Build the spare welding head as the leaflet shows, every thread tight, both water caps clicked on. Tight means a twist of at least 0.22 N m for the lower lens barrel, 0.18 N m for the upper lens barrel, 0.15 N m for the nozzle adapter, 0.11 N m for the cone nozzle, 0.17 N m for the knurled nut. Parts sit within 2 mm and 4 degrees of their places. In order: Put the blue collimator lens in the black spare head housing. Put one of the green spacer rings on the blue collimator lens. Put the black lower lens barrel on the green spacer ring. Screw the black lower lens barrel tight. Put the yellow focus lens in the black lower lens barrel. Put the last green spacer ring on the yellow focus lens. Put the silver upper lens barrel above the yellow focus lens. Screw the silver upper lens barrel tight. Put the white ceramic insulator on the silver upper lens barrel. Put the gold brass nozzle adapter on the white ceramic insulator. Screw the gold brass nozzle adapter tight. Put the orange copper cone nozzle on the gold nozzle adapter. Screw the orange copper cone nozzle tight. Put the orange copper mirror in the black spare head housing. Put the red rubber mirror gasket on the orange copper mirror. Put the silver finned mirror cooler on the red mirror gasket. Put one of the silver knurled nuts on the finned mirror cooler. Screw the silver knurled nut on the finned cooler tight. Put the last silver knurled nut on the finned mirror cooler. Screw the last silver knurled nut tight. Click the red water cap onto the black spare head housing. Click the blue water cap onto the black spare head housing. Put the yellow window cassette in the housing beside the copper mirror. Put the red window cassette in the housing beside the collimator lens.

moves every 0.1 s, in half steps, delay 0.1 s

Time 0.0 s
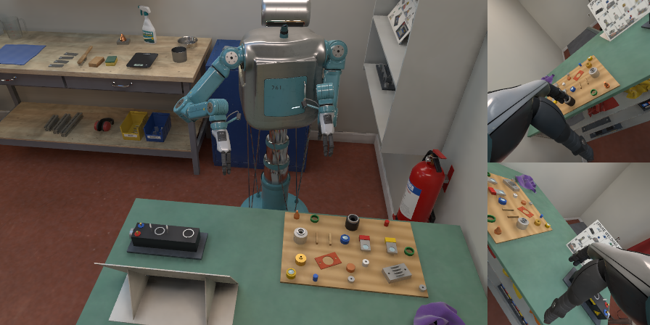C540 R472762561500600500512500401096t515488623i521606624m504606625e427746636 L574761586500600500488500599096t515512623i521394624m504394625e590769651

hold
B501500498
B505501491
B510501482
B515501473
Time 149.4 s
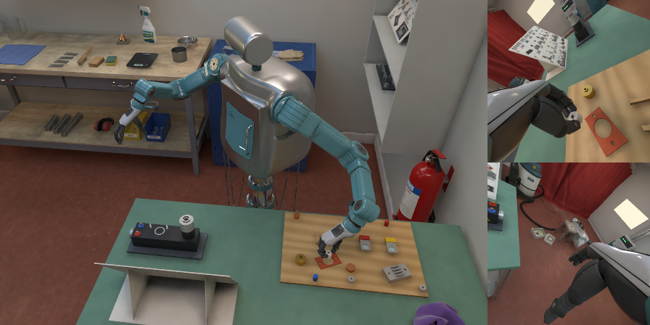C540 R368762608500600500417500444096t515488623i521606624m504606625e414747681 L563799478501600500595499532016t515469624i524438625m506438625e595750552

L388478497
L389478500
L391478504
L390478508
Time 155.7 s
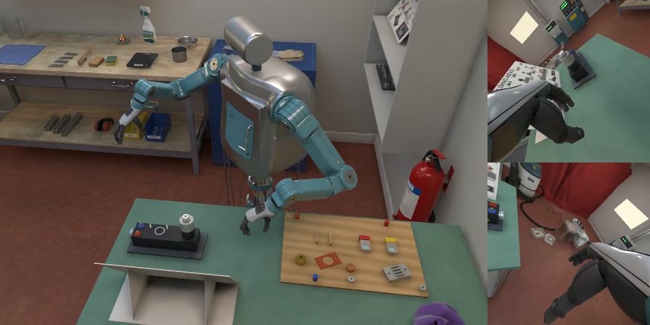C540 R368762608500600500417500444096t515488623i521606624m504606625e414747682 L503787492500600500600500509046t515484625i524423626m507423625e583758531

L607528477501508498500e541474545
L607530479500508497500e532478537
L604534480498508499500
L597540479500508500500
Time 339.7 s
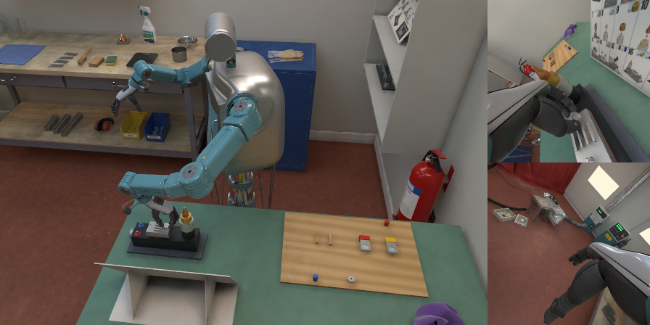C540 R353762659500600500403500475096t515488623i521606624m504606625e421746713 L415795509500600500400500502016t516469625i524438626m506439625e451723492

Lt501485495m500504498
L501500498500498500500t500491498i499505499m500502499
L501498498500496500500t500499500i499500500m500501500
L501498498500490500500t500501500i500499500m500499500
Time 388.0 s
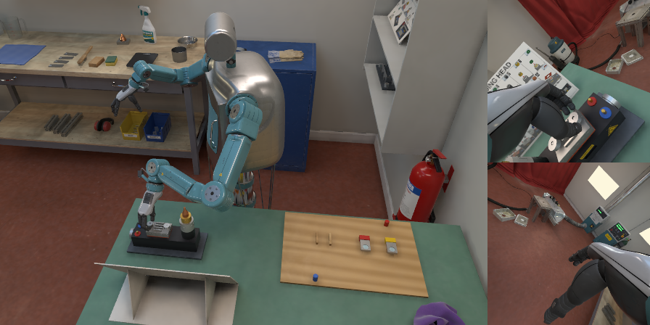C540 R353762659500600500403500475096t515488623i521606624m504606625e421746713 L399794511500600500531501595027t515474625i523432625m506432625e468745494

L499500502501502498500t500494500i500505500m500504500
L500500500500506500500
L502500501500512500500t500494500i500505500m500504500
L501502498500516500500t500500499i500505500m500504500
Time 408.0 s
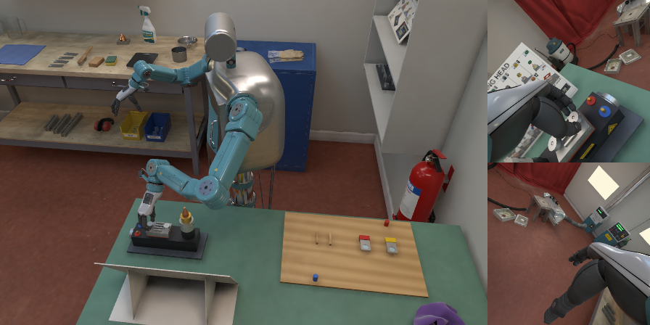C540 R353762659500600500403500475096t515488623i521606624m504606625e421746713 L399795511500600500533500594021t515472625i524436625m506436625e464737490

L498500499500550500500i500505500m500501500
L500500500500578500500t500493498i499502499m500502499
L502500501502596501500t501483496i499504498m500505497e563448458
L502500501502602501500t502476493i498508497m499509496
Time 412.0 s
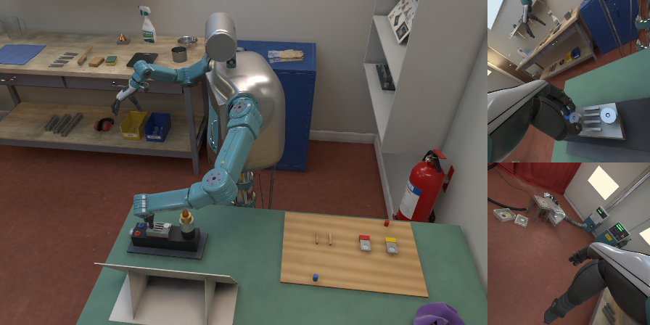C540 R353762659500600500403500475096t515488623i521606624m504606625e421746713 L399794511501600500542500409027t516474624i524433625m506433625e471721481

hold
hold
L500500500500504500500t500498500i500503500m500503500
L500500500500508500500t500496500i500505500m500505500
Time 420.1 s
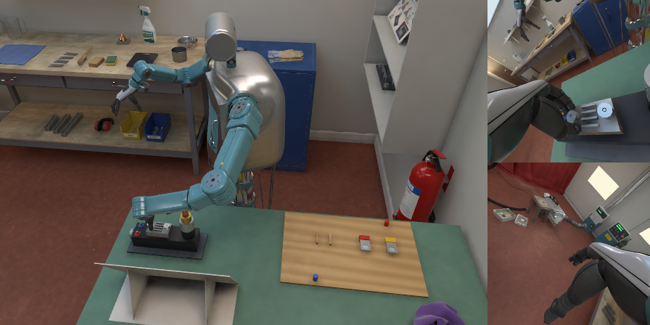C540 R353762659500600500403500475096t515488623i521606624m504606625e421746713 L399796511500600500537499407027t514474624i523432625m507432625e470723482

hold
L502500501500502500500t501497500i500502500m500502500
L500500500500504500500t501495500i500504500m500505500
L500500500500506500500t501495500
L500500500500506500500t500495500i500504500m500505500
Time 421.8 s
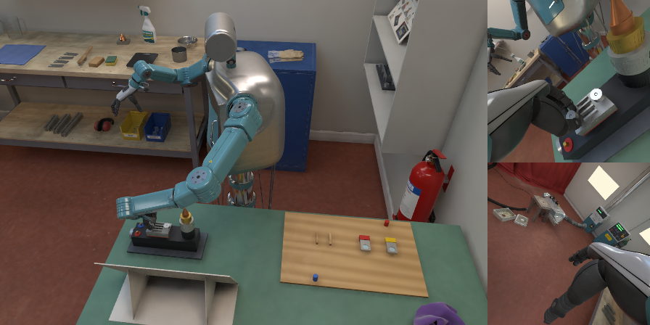C540 R353762659500600500403500475096t515488623i521606624m504606625e421746713 L399797511500600500482500402014t520467624i524439625m505439624e457725489

L500498503498548499500t497469486
L503498502498546499500i496517493
L503500502500530500500t495470486m500510495
L504500501
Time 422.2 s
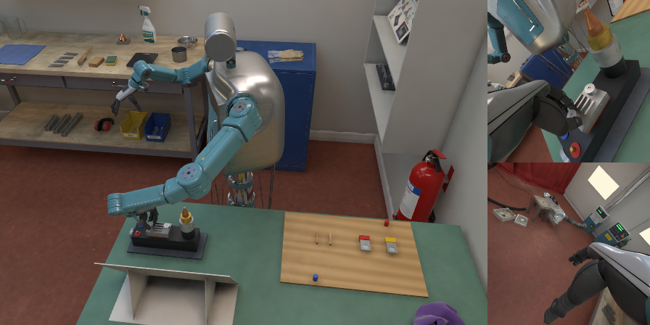C540 R353762659500600500403500475096t515488623i521606624m504606625e421746713 L398796511500600500451500413012t522466624i524438625m505442624e449726494

Lt492470486
hold
L500500500500500500500t491470486
hold
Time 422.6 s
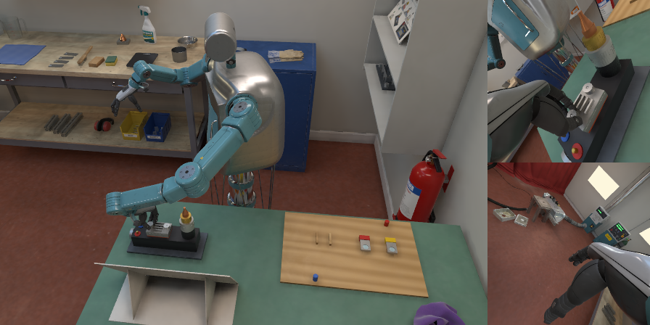C540 R353762659500600500403500475096t515488623i521606624m504606625e421746713 L398797511500600500448500415011t522466624i523438625m504442624e448726495

Lt489471486i497519492
L502500501
Lt491475489i498516494m501508496
L502498501500496500500t496489497i500507498m501503499
L504498501498486499500t501500500i501500500m500499500
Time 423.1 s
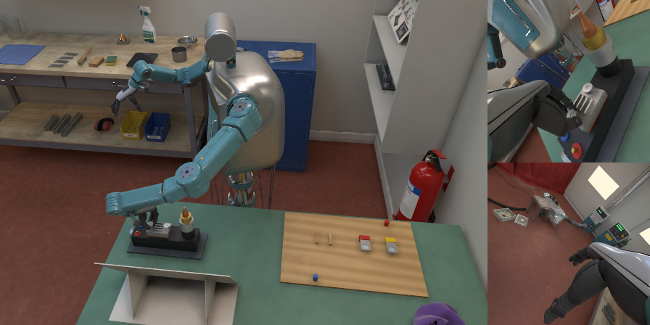C540 R353762659500600500403500475096t515488623i521606624m504606625e421746713 L398797511500600500448500414012t521466624i523437625m504442624e448726495

L504500501498478499500t501501500i500499500
L504500501500472500500t500501500i499498500m500498500
L503500500500474500500t500501499i499497500m500498500
L503500500500480500500t500503499i500493500m500496500
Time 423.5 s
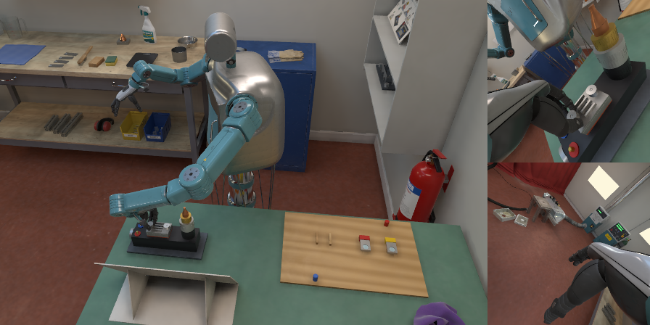C540 R353762659500600500403500475096t515488623i521606624m504606625e421746713 L399796511500600500463500407016t522469624i524437625m504439624e451726493

L501500498500488500500t497505499i500494500m501493500
L500500500t495505500i500496500m501492501
Lt495503501m502495501
Lt496501501i501499501m501499501
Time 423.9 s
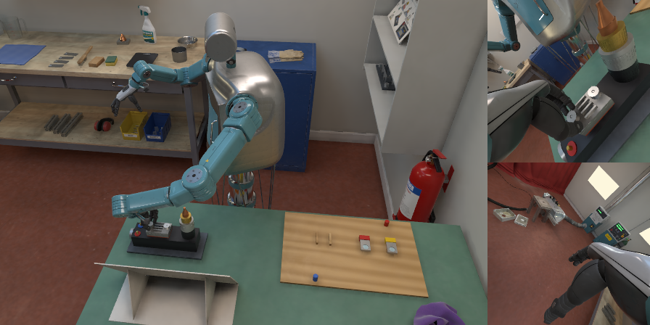C540 R353762659500600500403500475096t515488623i521606624m504606625e421746713 L399796511500600500470500405028t518474624i523431625m505432625e454726491

hold
L500492500t499499500
L503482500
L501478498
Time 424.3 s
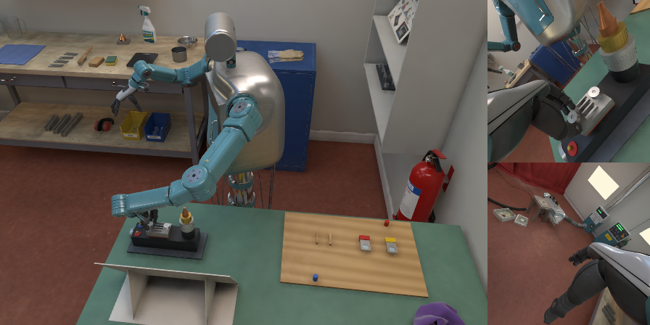C540 R353762659500600500403500475096t515488623i521606624m504606625e421746713 L399795511500600500470500405028t516475624i524431626m506432625e454726491

L500480500i500501500
L499488502
Li500502499
hold
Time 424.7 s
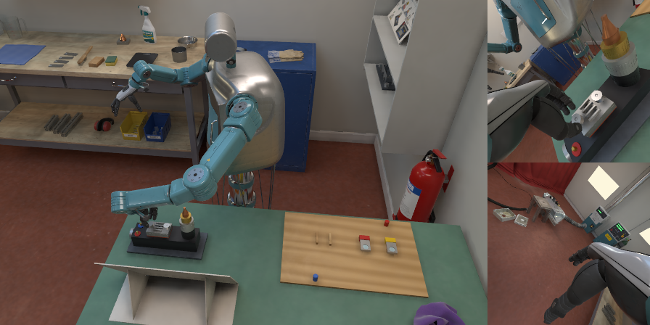C540 R353762659500600500403500475096t515488623i521606624m504606625e421746713 L399792511500600500470500405027t516474624i524433625m506432625e455724490

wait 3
Lt499503501i499496502m500502499
Lt499513502i498484503m499514489
Lt500526501i497472501m499521473
Lt500532498i494470498m500519460
Lt501526497i495477496m501510463
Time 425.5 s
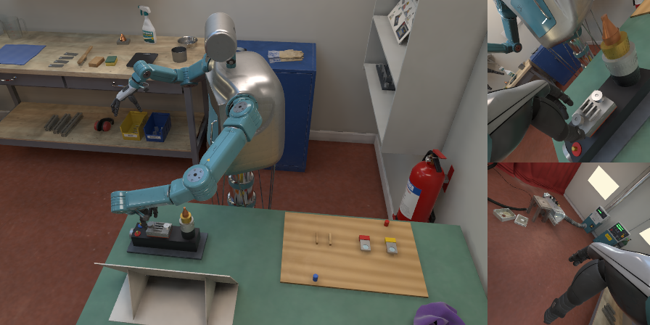C540 R353762659500600500403500475096t515488623i521606624m504606625e421746713 L399792511500600500470500405046t515491626i522412628m505450607e455724490

Li494488497m501504476
Lm501501490
Li498498499m500501496
hold
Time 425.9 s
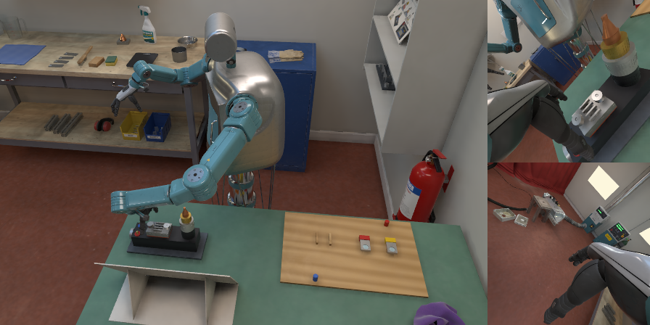C540 R353762659500600500403500475096t515488623i521606624m504606625e421746713 L399792511500600500470500405071t516512623i515395624m506456576e455724490

L500498500
L500482500
L500460500
L500434500
L501416498e508460483
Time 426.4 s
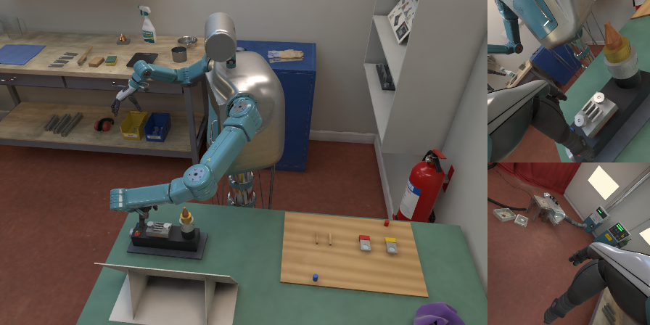C540 R353762659500600500403500475096t515488623i521606624m504606625e421746713 L399788511500600500470500405071t516512623i515394624m506457575e455723489

L498408499e508458486
L500410500e506462489
L500426500
L500448500
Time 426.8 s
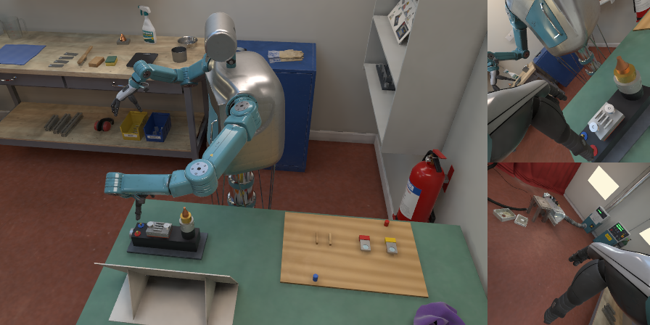C540 R353762659500600500403500475096t515488623i521606624m504606625e421746713 L399769511500600499470499405071t516512623i515394624m506457575e457715486

L500472500
hold
hold
hold
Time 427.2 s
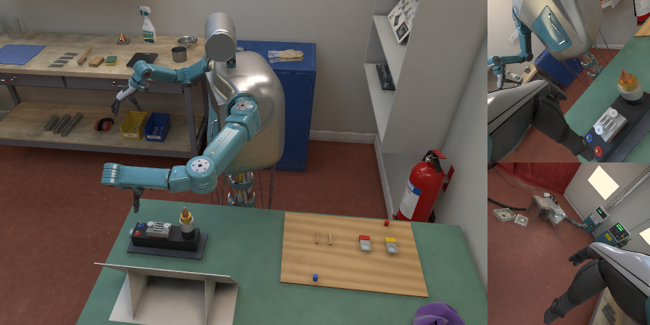C540 R353762659500600500403500475096t515488623i521606624m504606625e421746713 L399762511500600500470500405071t516512623i515394624m506457575e457712485

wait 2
B496502507
B487507522
B476512540
L508498496 B468516553
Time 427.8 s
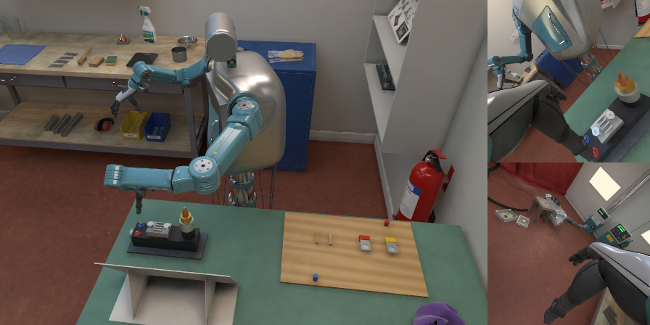C540 R353763655500600500404500473096t515488623i521606624m504606625e421746710 L403762509501600499473500404071t516512623i515394624m506457575e463712484

B463519561
B462519563
B464517558
B471514548
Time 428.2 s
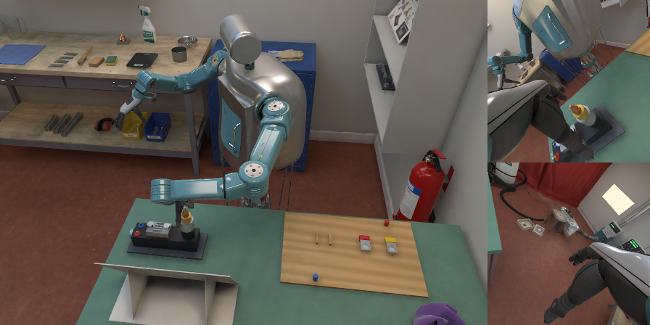C540 R365762627500600500410500456096t515488623i521606624m504606625e421746694 L441762492500600500490500400071t516512623i515394624m506457575e503712479

B480510533
B491505516
hold
hold
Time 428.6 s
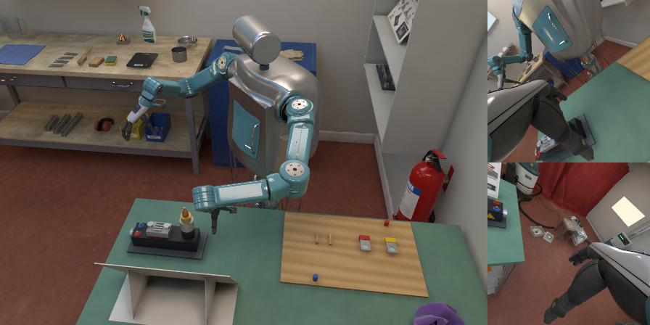C540 R375762612500600500415500447096t515488623i521606624m504606625e423746684 L465762486500600500501500400071t516512623i515394624m506457575e528712479

hold
hold
hold
hold
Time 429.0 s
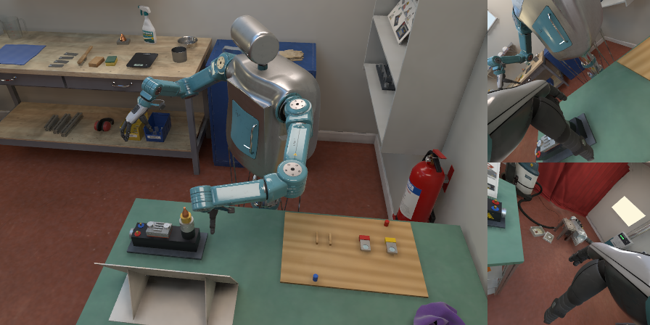C540 R374762613500600500415500447096t515488623i521606624m504606625e423746685 L463762486500600500501500400071t516512623i515394624m506457575e527712479

hold
R500504500 L500504500e499516502
R500514500e499514502 L500514500e495560506
R500530500e497528500 L500528500e490596513
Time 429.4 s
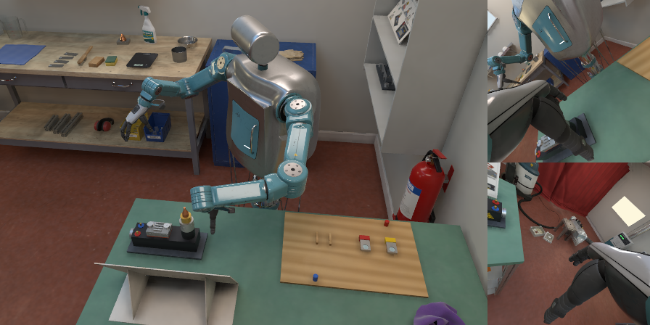C540 R374763613500600500415500447096t515488623i521606624m504606625e423747685 L463762486500600500501500400071t516512623i515394624m506457575e527713479

R498536499e497534500 L500536500e488602516
R500526500e497526500 L500528500e485584516
Le486554515
hold
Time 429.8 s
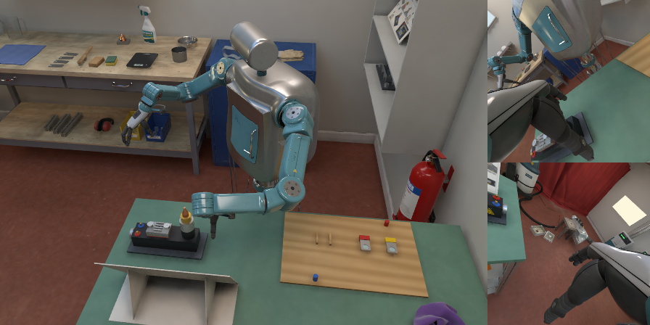C540 R374769613500600500415500447096t515488623i521606624m504606625e423753685 L463768486500600500501500400071t516512623i515394624m506457575e525733482

R500498500
hold
hold
L524504506500490500500t500497501i500509502e539498492
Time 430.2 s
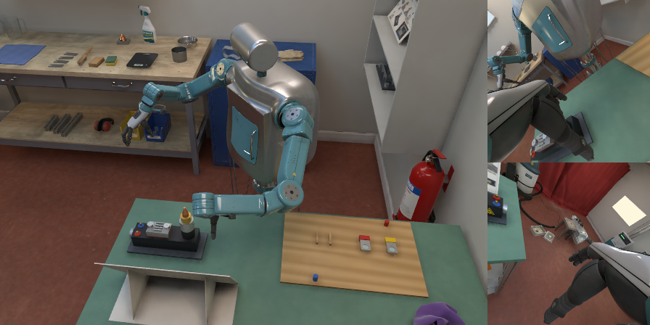C540 R374769613500600500415500447096t515488623i521606624m504606625e422753685 L463769486500600500501500400071t516512623i515394624m506457575e524735483

L553508513500480500500t500492501i500514502e582496485
L579512519500470500500t500489501i500516501
L587514522502468501500t500488500i500512500
L559508515502478501500t499489500i500511500
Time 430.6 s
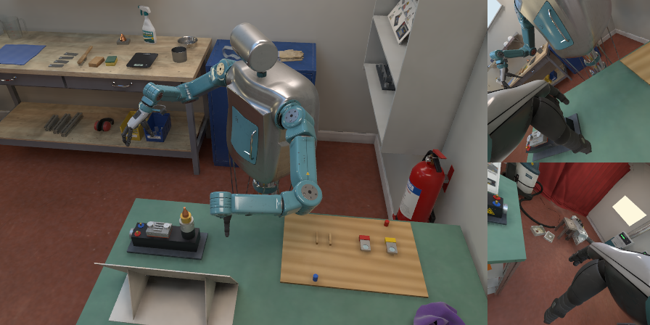C540 R374769613500600500415500447096t515488623i521606624m504606625e422753685 L475771489500600499517499401055t516503625i515410626m506457575e539735481

Lt499488500i500512500
Lt500487500i500512500
Lt500488500i500512500
Lt500490500i500512500
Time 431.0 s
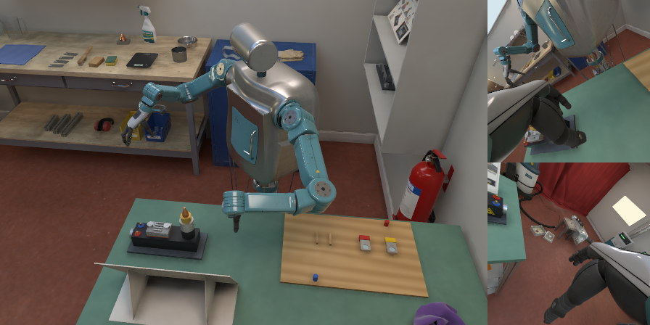C540 R374769613500600500415500447096t515488623i521606624m504606625e422753685 L480771490500600500523500403033t515488624i515424626m506457575e550733481

Lt500491500i500505500
Lt500491500i500505500
Lt500501500e494524508
Lt501494498i501512497m500500498e488542516
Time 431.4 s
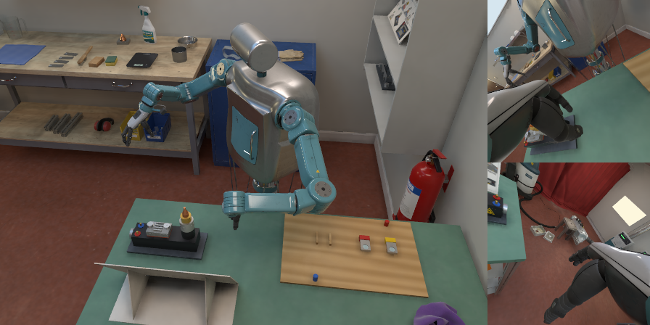C540 R374769613500600500415500447096t515488623i521606624m504606625e422753685 L480771490500600500523500403018t515478625i516432626m506457575e550733481

Lt500498500i500501500m500499500e484548518
Lt500495500e481546518
Li499495501m500500501e478548521
Lt500494499i500506498m500500499e476542522
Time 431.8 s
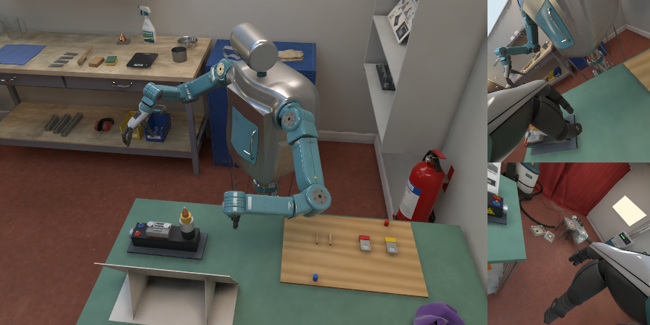C540 R374769613500600500415500447096t515488623i521606624m504606625e422753685 L480771490500600500523500403015t515475624i516435626m506456574e547742485

Lt500498500i499500500m500501500
hold
Lm500500501
Li500498500
hold
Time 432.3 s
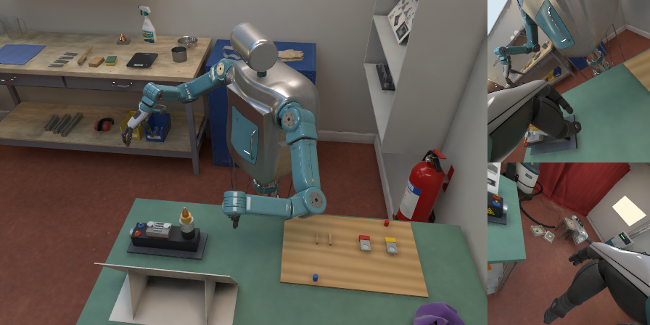C540 R374769613500600500415500447096t515488623i521606624m504606625e423753685 L480771490500600500523500403012t515472624i515435625m506457574e544747487

L506502502500496500500
L528506506500488500500e552482495
L551508512500482500500e591462494
L566510516500476500500e607456502
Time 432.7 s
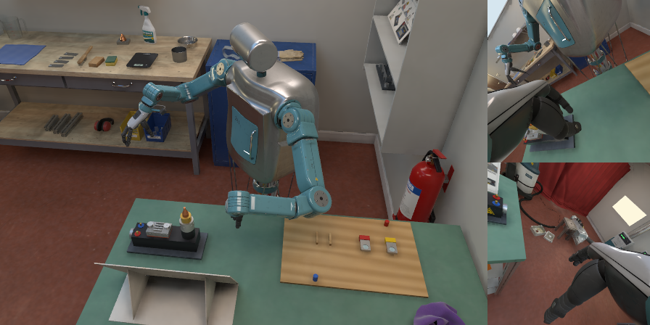C540 R374769613500600500415500447096t515488623i521606624m504606625e423753685 L484772491500600499529499404012t515472624i515434625m506456575e548746487

L568510517500474500500e606460514
L565512518500474500500e595478528
L562510518503476500500e583496539
L565512518503476500500
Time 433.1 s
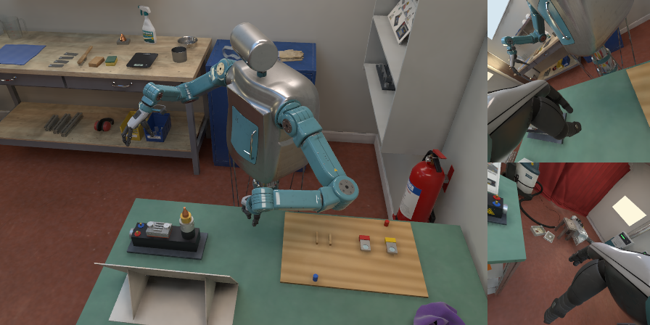C540 R374769613500600500415500447096t515488623i521606624m504606625e423753685 L498774495500600499546499411012t515472624i515434625m506456575e570739490

L571512520501474498500
L582514521500468500500
L592516521498464499500
L598516523500464497500
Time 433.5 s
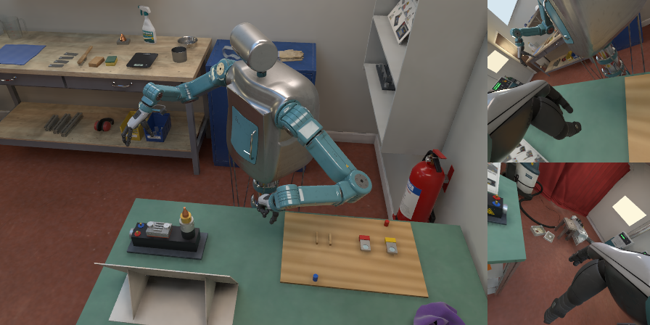C540 R374769613500600500415500447096t515488623i521606624m504606625e423753685 L514777499499600500564501423012t515472624i515434625m506456575e586746505

L597516525501464498500
L596518524501464498500
L596518524501464498500
L594516525501464498500
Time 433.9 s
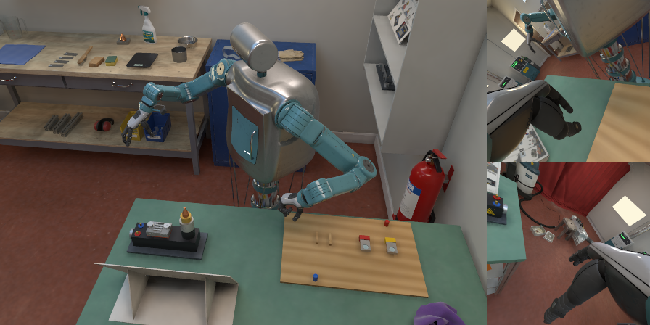C540 R374769613500600500415500447096t515488623i521606624m504606625e423753685 L535780504499600499582500443012t515472624i515434625m506456575e598752532

L594516525500464497500
L594516525500464497500
L596516524501462498500
L596516524501462498500
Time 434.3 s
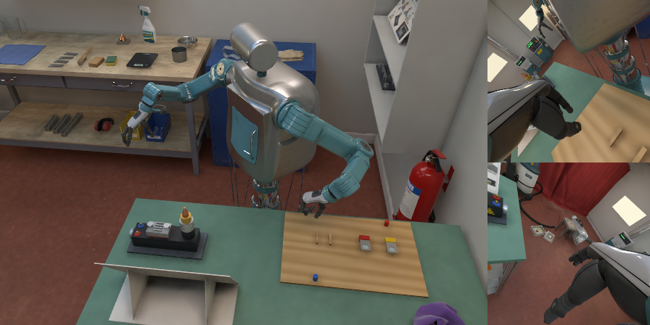C540 R374769613500600500415500447096t515488623i521606624m504606625e423753685 L555783509500600499595500468012t515472624i515434625m506456575e602751558

L594516525500464500500
L594516525500464500500
L594516525501464498500
L594516522501464498500
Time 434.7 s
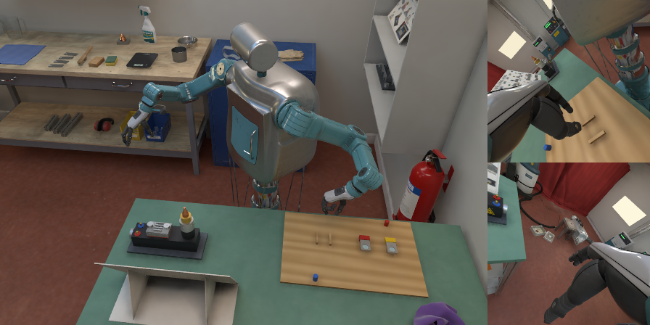C540 R374769613500600500415500447096t515488623i521606624m504606625e423753685 L575787514499600500600501495012t515472624i515434625m506456575e600748577

L594516522500464497500
L594516522498464499500e482502529
L594516525500464500500e482510519
L594516525501464498500e481522505
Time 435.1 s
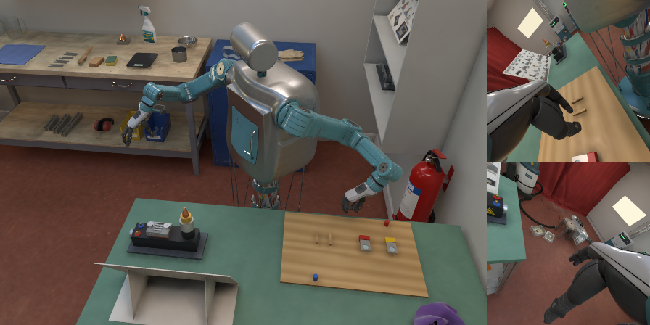C540 R374769613500600500415500447096t515488623i521606624m504606625e423753685 L596790519499600499598501522012t515472624i515434625m506456575e597746586

L596516524501464498500e479536491
L594516522501464498500e482542478
L596518524501464498500e490536467
L596522524501466498500e503516470
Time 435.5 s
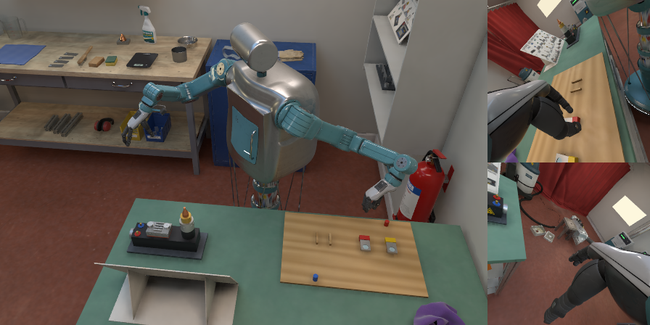C540 R374769613500600500415500447096t515488623i521606624m504606625e423753685 L616793525499600500588501547012t515472624i515434625m506456575e593752584

L588528523501466498500
L575532518500466497500
L551532512500468497500
L528528504501476498500
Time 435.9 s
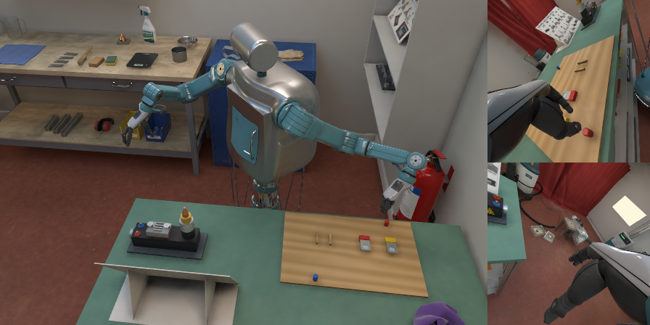C540 R374769613500600500415500447096t515488623i521606624m504606625e422753685 L634800529499600499574501568012t515472624i515434625m506456575e595753580

L510520500501484498500
L501510498
hold
hold
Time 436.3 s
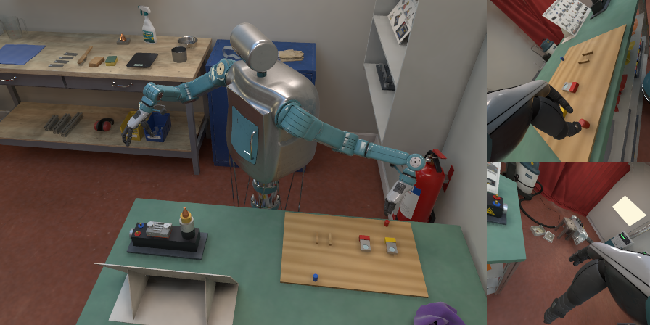C540 R374769613500600500415500447096t515488623i521606624m504606625e422753685 L636803530500600500567500575012t515472624i515434625m506456575e594754579

L501500498
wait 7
L498500499
hold
hold
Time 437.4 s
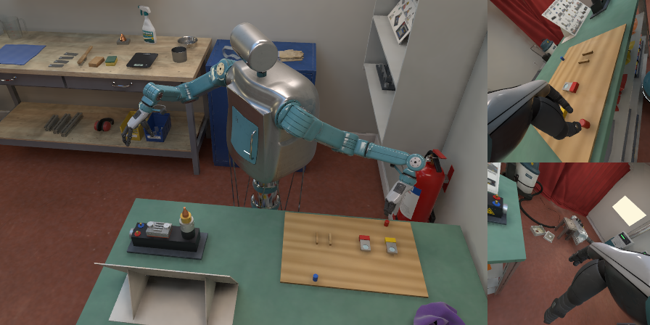C540 R374769613500600500415500447096t515488623i521606624m504606625e422753685 L636803529500600500567500574012t515472624i515434625m506456575e594754579

hold
L499520494
L501540488
L501550488
L501550493
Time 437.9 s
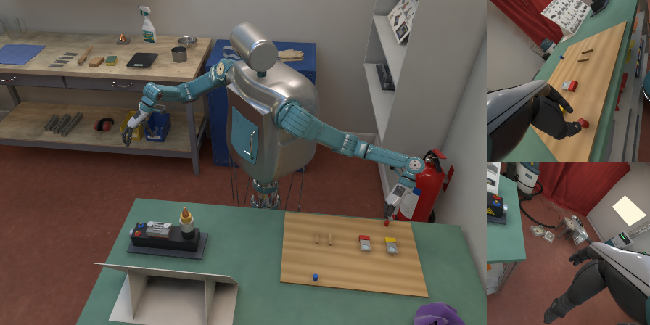C540 R374769613500600500415500447096t515488623i521606624m504606625e422753685 L636807528500600500567500574012t515472624i515434625m506456575e594755577

L500538497
L500526500
hold
L500504500
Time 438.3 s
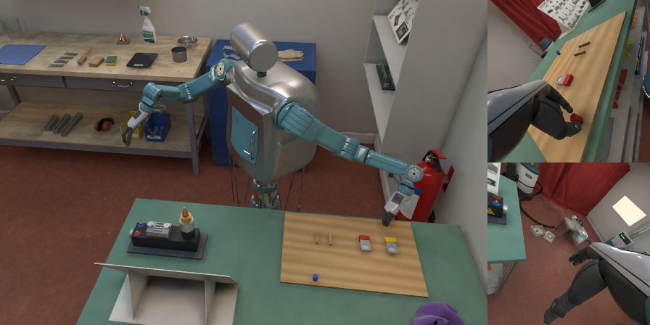C540 R374769613500600500415500447096t515488623i521606624m504606625e422753685 L636815527500600500567500574012t515472624i515434625m506456575e594757574

hold
hold
L502502501t500495500i500504500
hold
L502502501t500495500i500504500
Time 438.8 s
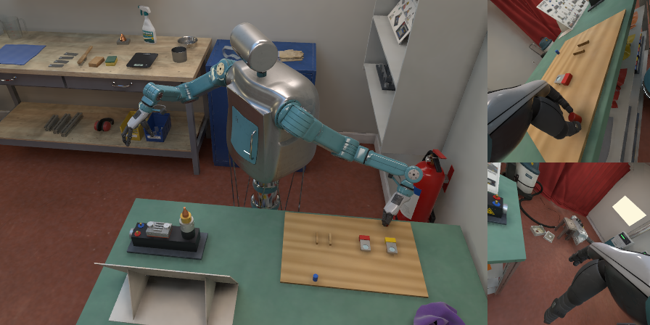C540 R374769613500600500415500447096t515488623i521606624m504606625e422753685 L636816528500600500567500574010t515470624i515436625m506456575e594757574

Lt500496500i500505500
L500502500t500501500i500501500
L500504500t501489496i502512496m500500498
Lt502476490i504523490m500500497
L498502499t504467484i506531484m500500497
